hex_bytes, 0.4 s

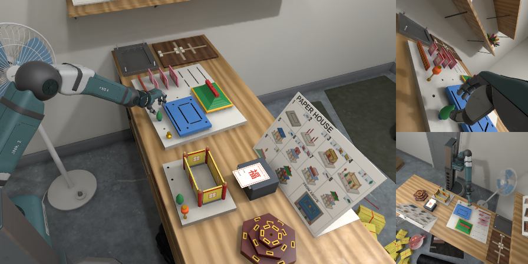R -166 829 954, 13 97 21, 52 -24 82, 35, tips 15 21 125, 24 71 125, 6 72 126. Base. Camera 928, 1 72 70, 100 -1 0

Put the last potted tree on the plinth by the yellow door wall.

8017B68FE800800800A10800800800800800800800800800800800800
